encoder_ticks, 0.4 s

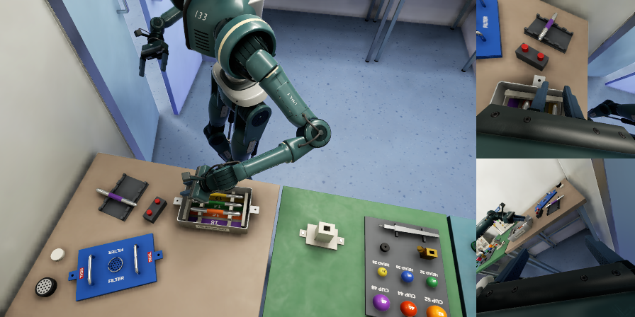R joints -48 43 15 136 101 -40 135, 282 -185 993, 49 79 -36, 69 -61 -39, 110. L joints -33 52 22 112 -90 55 -45, 369 364 935, 51 -51 -69, -64 -76 10, 29. Torso joints 495. Base. Camera 416 882 1840, -24 -50 -83, -88 47 -3
1499,2540,2217,3590,3195,1594,3582,110,1672,2636,2301,3321,1024,2673,1531,29,495,0,0,2048

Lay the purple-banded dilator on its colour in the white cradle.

1499,2541,2218,3592,3195,1594,3584,110,2002,2637,2016,3212,933,2674,1587,29,494,0,0,2048
